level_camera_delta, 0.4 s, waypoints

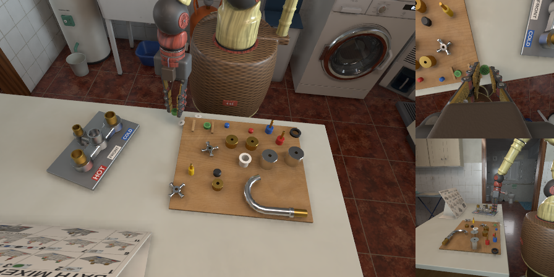R -72 580 554, -1 99 -10, -97 2 24, 23. Camera 686, 4 80 60, 100 -5 0

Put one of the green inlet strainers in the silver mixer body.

R359479485494501504492
